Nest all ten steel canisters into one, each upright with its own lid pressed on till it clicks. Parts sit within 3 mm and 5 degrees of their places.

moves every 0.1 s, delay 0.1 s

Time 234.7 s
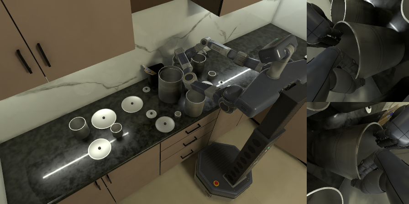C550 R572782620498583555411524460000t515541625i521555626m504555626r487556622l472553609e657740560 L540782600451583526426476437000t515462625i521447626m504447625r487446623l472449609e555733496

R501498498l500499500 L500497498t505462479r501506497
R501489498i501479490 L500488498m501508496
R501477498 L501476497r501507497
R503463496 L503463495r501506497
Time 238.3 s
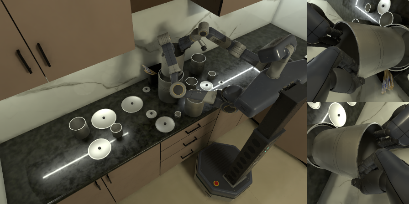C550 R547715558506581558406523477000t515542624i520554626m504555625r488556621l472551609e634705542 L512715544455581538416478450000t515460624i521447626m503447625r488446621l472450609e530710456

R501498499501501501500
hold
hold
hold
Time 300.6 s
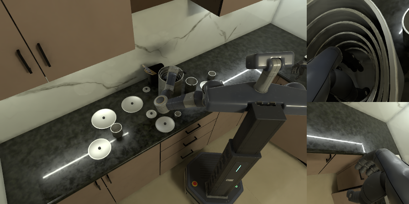C550 R738742519500600500506500600048t515515624i521579625m504579625r487580622l473581609e754744439 L529798551505598481521481404041t516486625i523433625m505426628r490460566l479461559e508747460

Lt499492499m501502499
Lt500494499i500503499m500503499
L500497499t501480496i499511498m500510497r500500497l500500498
L500490499t503468490i498517495m499516494
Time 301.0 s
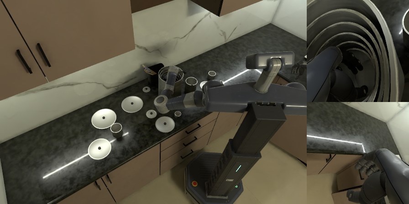C550 R738742519500600500506500600048t515515624i521579625m504579625r487580622l473581609e754744439 L529798551505598481521481404031t515479624i523432625m506432625r490460566l479461559e508747460

L500482498t500500501i500497501m500497501r500500501l500500501
L500472498t499510503r500500502
L500465498e494479504
L500458499
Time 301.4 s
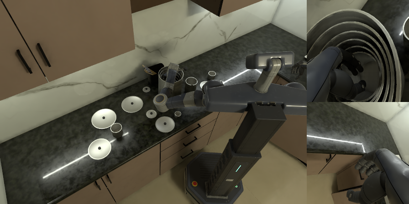C550 R738742519500600500506500600048t515515624i521579625m504579625r487580622l473581609e754744439 L529788551505598482521481404023t515471624i523434625m506433625r490460566l479461559e507744460

L500454499
L500454499
L500456499e497476507
L500463499499500500500e498477507
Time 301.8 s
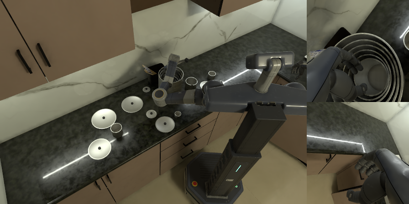C550 R738742519500600500506500600048t515515624i521579625m504579625r487580622l473581609e754744439 L529769551504598482521481404028t515475624i523432626m506431625r490460566l479461560e505734463

L500471499e499481506
L500480499e500489505
L500487499
L500493499
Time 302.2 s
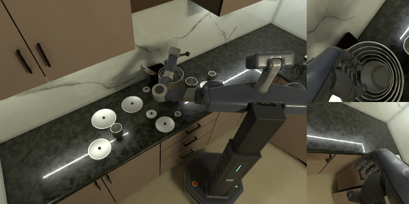C550 R738742519500600500506500600048t515515624i521579625m504579625r487580622l473581609e754744439 L529757551504598481521480404028t515475624i523432626m506431625r490460566l479461560e504726465

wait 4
L499500499
hold
L499500499
hold
hold
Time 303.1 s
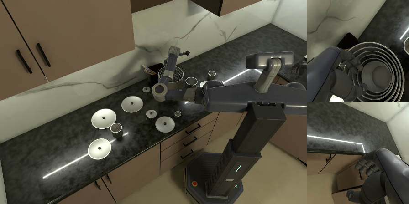C550 R738742519500600500506500600048t515515624i521579625m504579625r487580622l473581609e754744439 L528757551504598481521480404028t515475624i523432626m506431625r490460566l479461560e504725465

Li500499500
Lt500504501i500494501m500503498
Lt500515502i498482502m499516486
Lt500527501i496471500m499524469
Lt500530498i495470497m500521460
Lt500524497i494480496m501508468
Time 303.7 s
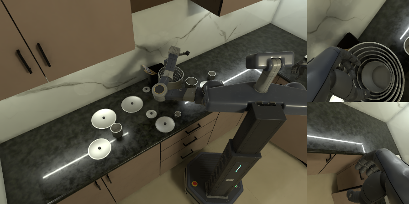C550 R738742519500600500506500600048t515515624i521579625m504579625r487580622l473581609e754744439 L529757551504598481521480404049t515494626i521409627m505452603r490460566l479461560e504725465

Li495491497m501500481
Lm501500490
hold
hold
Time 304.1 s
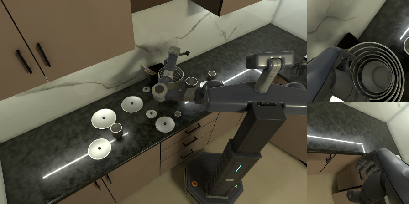C550 R738742519500600500506500600048t515515624i521579625m504579625r487580622l473581609e754744439 L529757551504598481521480404072t515512623i515395623m506456576r490460566l479461560e504725465

L502488499501501500500t500489501i500513502
L506478500501503500500t500483501i500519502
L519480504501504500500
L533489509501506500500t500487500i500512500e505491520
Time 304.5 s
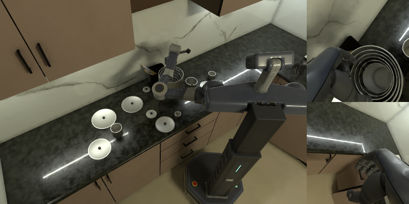C550 R738742519500600500506500600048t515515624i521579625m504579625r487580622l473581609e754744439 L531751551504598482519481404051t515500624i515409625m506457574r490460566l479461560e504723466

L537502510502509500500t500486500i500512500e505499518
L536513509503510499500t500485500i500512500e505507514
L538521509503509499500t500488500i500512500
L541524511503508500500t500490500i500505500
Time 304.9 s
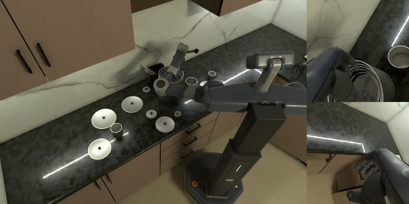C550 R738742519500600500506500600048t515515624i521579625m504579625r487580622l473581609e754744439 L547753556502599485506484401028t515484624i515424625m506457574r490460566l479461560e506723474

L543526511502507500500i500505500
L544525512502507499500t500499500i500506499e512512524
L544525512503507499500t501487497i502519496m500500497r500500498l500500498e514509525
L544524512503506500500t500497499i500504499m499500500r499500500l500500499
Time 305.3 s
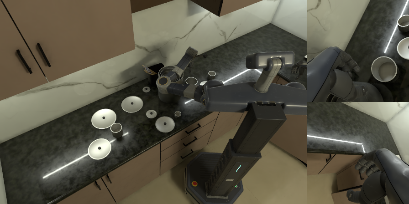C550 R738742519500600500506500600048t515515624i521579625m504579625r487580622l473581609e753744439 L566765562501599487494487401018t515477624i515431625m506457574r490460566l479461560e511728484

L543524511502507500500t502484496i502513496m500500498r500500498l500500498
L543524511502507499500t500505501i499491502m500500502r500500501l500500501
L543525511503507499500t500506502i499492502e523513524
L543525512503507499500e525510524
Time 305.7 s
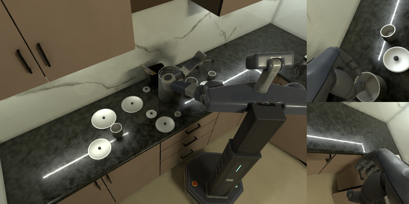C550 R738742519500600500506500600048t515515624i521579625m504579625r487580622l473581609e754744439 L586776568500600490484490402005t516468622i516438624m506457573r490460565l479461559e520734496

L543525512503506500500e526511523
L543525511503506500500e528512522
L543525511502507499500e530513520
L543524512502507499500e532511519
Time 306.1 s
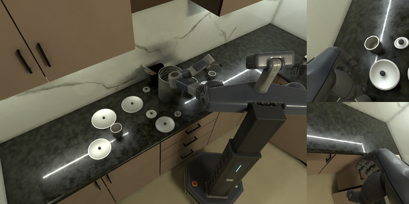C550 R738742519500600500506500600048t515515624i521579625m504579625r487580622l473581609e754744439 L605788574499600494474494404016t515476625i515431625m506457575r490460566l478461559e531738506

L543525512503507499500e534510518
L543525512503507499500
L542524512503507500500
L542524512503507500500
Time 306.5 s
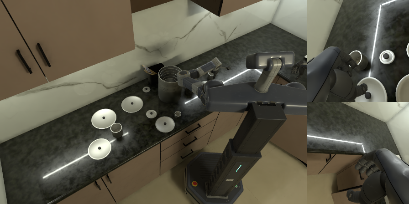C550 R738742519500600500506500600048t515515624i521579625m504579625r487580622l473581609e754744439 L625799580499600496463496407016t515476625i515431625m506457575r490460566l478461559e546743514

L540523511503506499500e538507510
L535520510502505499500
L525514507502504499500
L515508504
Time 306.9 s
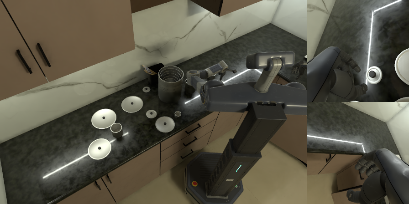C550 R738742519500600500506500600048t515515624i521579625m504579625r487580622l473581609e754744439 L642809585499600499455499411016t515476625i515431625m506457575r490460566l478461559e563746519

L506502502501501499500
L500500500
hold
hold
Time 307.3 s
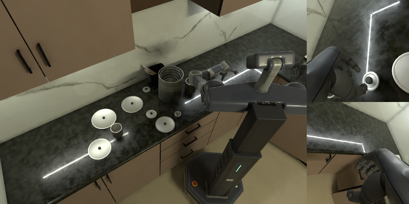C550 R738742519500600500506500600048t515515624i521579625m504579625r487580622l473581609e754744439 L645811586500600500453500412016t515476625i515431625m506457575r490460566l478461559e567748519

hold
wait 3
L498498499
hold
hold
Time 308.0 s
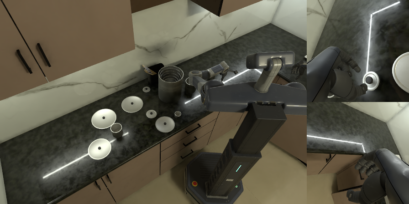C550 R738742519500600500506500600048t515515624i521579625m504579625r487580622l473581609e754744439 L645810586500600500453500412016t515476625i515431625m506457575r490460566l478461559e567748519

hold
L499508500
L499517500
L499519499
L499517499
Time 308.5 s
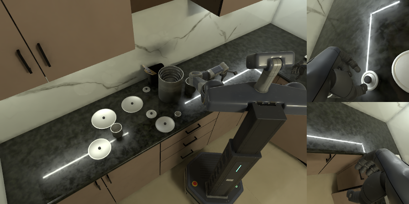C550 R738742519500600500506500600048t515515624i521579625m504579625r487580622l473581609e754744439 L645814586500600500453500412016t515476625i515431625m506457575r490460566l478461559e568749518

L499513499
L499508499
L499506499
L499505498
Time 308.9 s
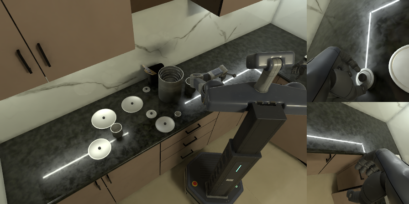C550 R738742519500600500506500600048t515515624i521579625m504579625r487580622l473581609e754744439 L645820586500600500453500412016t515476625i515431625m506457575r490460566l478461559e570752517

hold
L499500499
Le502496503
hold
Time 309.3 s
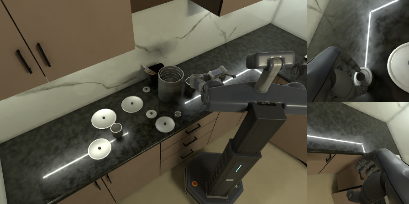C550 R738742519500600500506500600048t515515624i521579625m504579625r487580622l473581609e754744439 L645822586500600500453500412016t515476625i515431625m506457575r490460566l478461559e570753517

hold
L499500499
L499502499
hold
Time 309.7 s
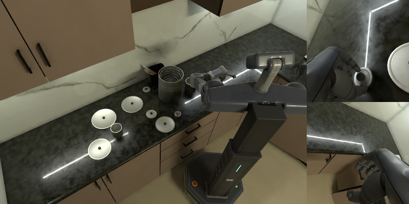C550 R738742519500600500506500600048t515515624i521579625m504579625r487580622l473581609e754744439 L645822586500600500453500412016t515476625i515431625m506457575r490460566l478461559e570752518

hold
hold
L499499499t500493500i500504500
L499498499
L499498499t500493500i500504500
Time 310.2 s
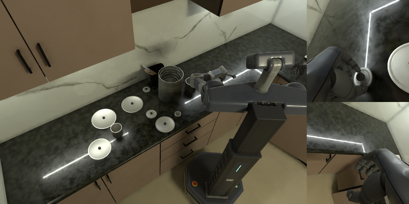C550 R738742519500600500506500600048t515515624i521579625m504579625r487580622l473581609e754744439 L645822586500600500453500412015t515475625i515432625m506457575r490460566l478461559e570752517

L499498498t500494500i500504500
Lt500495500i500504500
Lt499495500i500505500
Lt500492498i501508498m500500499r500500499
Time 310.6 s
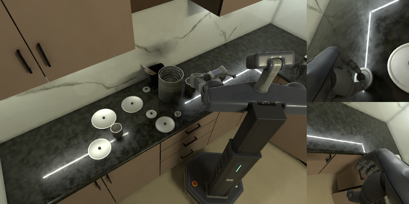C550 R738742519500600500506500600048t515515624i521579625m504579625r487580622l473581609e754744439 L645822586500600500453500412006t515468625i515436626m506457574r490460566l478461559e570752518

Lt501484494i502516494m500500497r500500497l501500497
Lt503477491i504522491
Lt503478491m500500497r500500497
L499499499t503476491i504522492m500500497r500500497l501500498
Lt502477491m500500497l501500498
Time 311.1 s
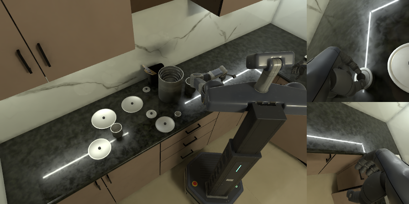C550 R738742519500600500506500600048t515515624i521579625m504579625r487580622l473581609e754744439 L645822586500600500453500412003t515466624i516438625m506456572r490460563l479461557e570752518

Lm500500497r500500497l500500498
Li503523491m500500497r500500497l500500498
L499497499
L498487499t503477491m500500497r500499497l500499498
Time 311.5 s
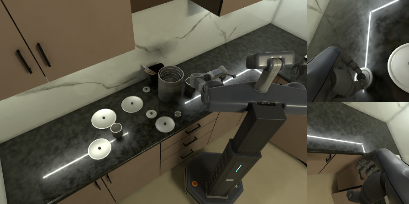C550 R738742519500600500506500600048t515515624i521579625m504579625r487580622l473581609e754744439 L645822586500600500453500412003t515465624i516438626m507456568r490460560l479461554e570752518

L496477497500499500500
L490477491500495500500m500500497l500499498
L482483484500492500500
L471490475500487500500m500499498r499499499l500499499
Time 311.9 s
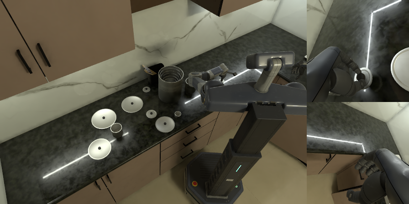C550 R738742519500600500506500600048t515515624i521579625m504579625r487580622l473581609e754744439 L643814584500600500456500410003t515465624i515438625m507456565r490459557l479460552e566750518

L463495468500483500500e465506487
L459496465499482500500e465507484
L459497465499482500500r500498499e468509481
L459498464499482501500e471511479
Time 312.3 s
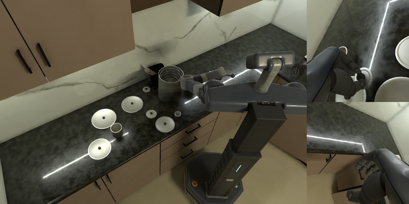C550 R738742519500600500506500600048t515515624i521579625m504579625r487580622l473581609e754744439 L628811572500600501478501402004t515465624i515438625m507455563r490458556l478459551e550752512

L459497465499482501500e473510478
L459497465499482501500e475510477
L459497465499482501500e476509475
L459497465499482500500e478509473
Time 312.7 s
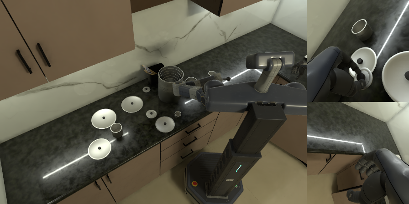C550 R738742519500600500506500600048t515515624i521579625m504579625r487580622l473581609e754744439 L610809557500600500506500400004t515465624i515438625m507455563r490457556l478459551e537757502

L459497464499481500500e479508472
L459498464499481501500e480507471
L459498465499482501500e481505470
L459497465499482501500e481503468
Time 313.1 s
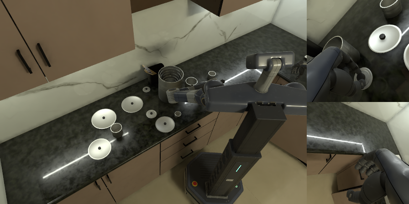C550 R738742519500600500506500600048t515515624i521579625m504579625r487580622l473581609e754744439 L593808541501600500534500406004t515465624i515438625m507455563r490457556l478459551e527761488

L459497465499482501500e482502465
L459498465499482501500e483499463
L459498465499482501500e483497461
L459497465499482500500e484494459
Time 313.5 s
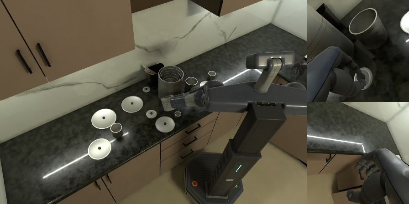C550 R738742519500600500506500600048t515515624i521579625m504579625r487580622l473581609e754744439 L575806526500600501558500419004t515465624i515438625m507455563r490457556l478459551e519761472

L459497464499481500500e485491457
L459498464499481501500e487487455
L461498466499482501500e486478460
L466498470499482500500e487472473
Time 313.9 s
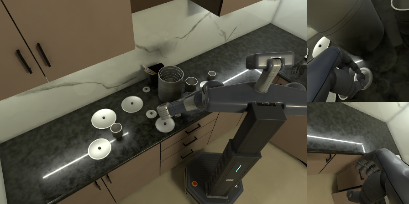C550 R738742519500600500506500600048t515515624i521579625m504579625r487580622l473581609e754744439 L557805511500600501579500439004t515465624i515438625m507455563r490457556l478459551e512757452

L471499475499482500500e488471484
L475505479499484500500e490472491
L478512482499487500500e492474496
L486515488500492501500e495483503
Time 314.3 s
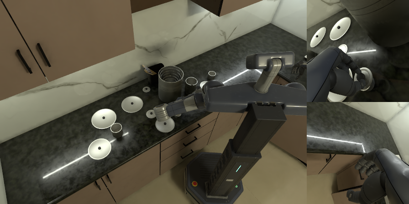C550 R738742519500600500506500600048t515515624i521579625m504579625r487580622l473581609e754744439 L544805499500600500592500461004t515465624i515438625m507455563r490457556l478459551e507744443

L494515494500495501500e498496506
L498509497
L500503499
hold
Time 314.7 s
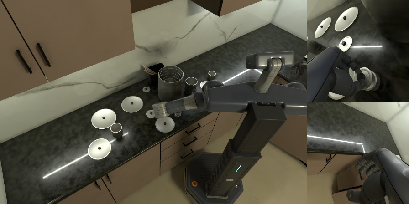C550 R738742519500600500506500600048t515515624i521579625m504579625r487580622l473581609e754744439 L540811496500600500595500470004t515465624i515438625m507455563r490457556l478459551e505740444

hold
hold
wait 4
L501507500
L502513500
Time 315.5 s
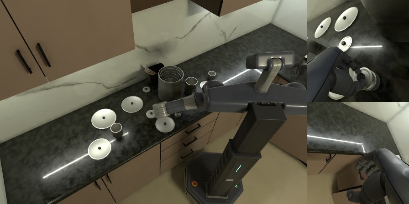C550 R738742519500600500506500600048t515515624i521579625m504579625r487580622l473581609e754744439 L540811496500600500595500470004t515465624i515438625m507455563r490457556l478459551e505741444

L502513500
L500511499
L499510498
L499512499
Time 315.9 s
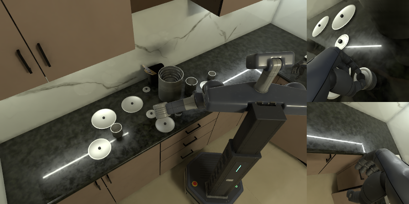C550 R738742519500600500506500600048t515515624i521579625m504579625r487580622l473581609e754744439 L541816497499600500595501470004t515465624i515438625m507455563r490457556l478459551e506744445

L499512499
L499511499
L499505499
L499500499
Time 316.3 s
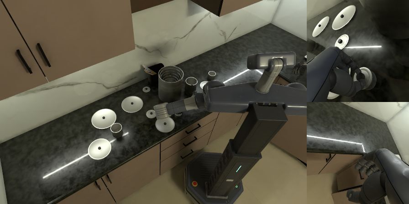C550 R739742518500600500506500600048t515515624i521579625m504579625r487580622l473581609e754744439 L541816497499600501595502470003t515465624i515438625m507455563r490457556l478459551e506744445

L499499499
hold
hold
L500490499e497493502
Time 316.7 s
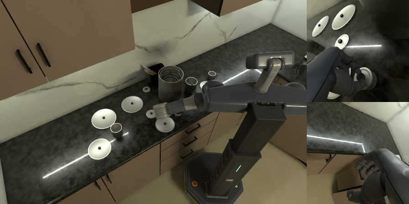C550 R738742519500600500506500600048t515515624i521579625m504579625r487580622l473581609e754744439 L541816497499600500595501470004t515465624i515438625m507455563r490457556l478459551e506744445

L501479500
L505474506500502499500
L510475513500505499500
L517478521500510500500
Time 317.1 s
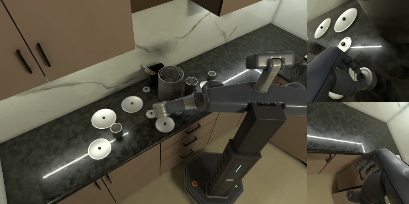C550 R738742519500600500506500600048t515515624i521579625m504579625r487580622l473581609e754744439 L542809498500600500595500469004t515465624i515438625m507455563r490457556l478459551e505741446

L523481527500514501500
L526481531500515500500e504501542
L527480534500515500500e506498544
L528480534500515500500e509497543
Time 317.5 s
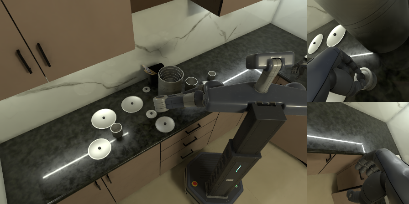C550 R738742519500600500506500600048t515515624i521579625m504579625r487580622l473581609e754744439 L551800510500600499587500452004t515465624i515438625m507455563r490457556l478459551e506742460

L528480533501516500500e510495539
L526482532501516500500e509493533
L524483530500515499500e511491529
L524484529500515499500e510490526
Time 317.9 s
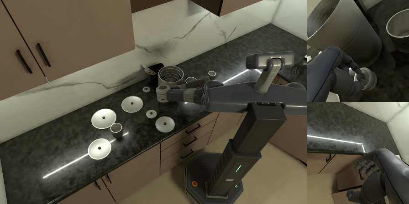C550 R738742519500600500506500600048t515515624i521579625m504579625r487580622l473581609e754744439 L564791525499600499573500432004t515465624i515438625m507455563r490457556l478459551e511740478

L524486529501516500500e510490524
L524487530501516500500e512490523
L525487532501515499500e512490522
L527488533501515499500e513490522
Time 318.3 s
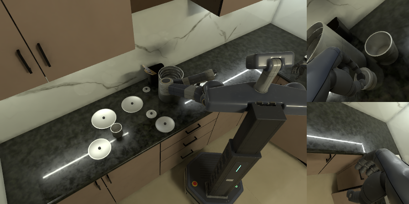C550 R738742519500600500506500600048t515515624i521579625m504579625r487580622l473581609e754744439 L575785539499600499555500416004t515465624i515438625m507455563r490457556l478459551e516735490

L527489534501515500500
L528490535501515500500
L530491537500516499500
L531491539500516499500e521493522
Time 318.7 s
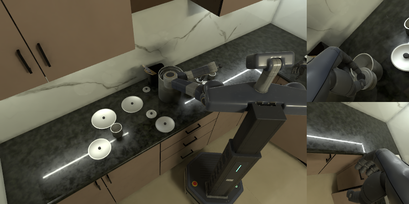C550 R738742519500600500506500600048t515515624i521579625m504579625r487580622l473581609e754744439 L587780554499600500534500406004t515465624i515438625m507455563r490457556l478459551e523732500

L531493539501515500500e523492522
L532494540501515500500e527496522
L533495541501515500500e529498521
L533496541501515499500e531497520
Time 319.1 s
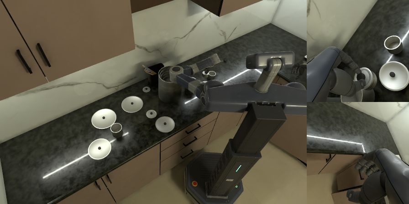C550 R738742519500600500506500600048t515515624i521579625m504579625r487580622l473581609e754744439 L602777572499600499511499401004t515465624i515438625m507455563r490457556l478459551e534729510

L532497541501515499500e532497518
L530499540501515500500
L528499537501514500500
L524500531501513499500
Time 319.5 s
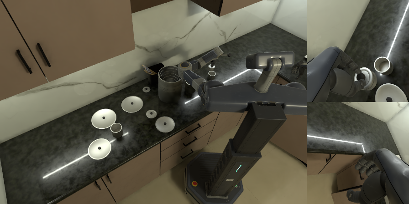C550 R738742519500600500506500600048t515515624i521579625m504579625r487580622l473581609e754744439 L616776591499600499487499401004t515465624i515438625m507455563r490457556l478459551e549728519

L519500525501511499500
L512500517501507500500
L507500510501504500500
L502500504
